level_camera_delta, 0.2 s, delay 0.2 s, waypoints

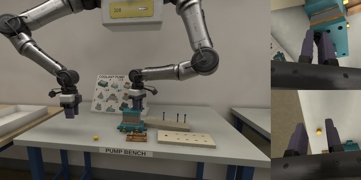R -304 250 641, 0 100 0, 4 0 100, 34. L 10 254 755, 0 100 0, -62 0 -78, 12. Base. Camera 1240, 0 21 98, 100 1 0

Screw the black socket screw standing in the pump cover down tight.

R500499500500501500500 L504500496500497500500 B500500500
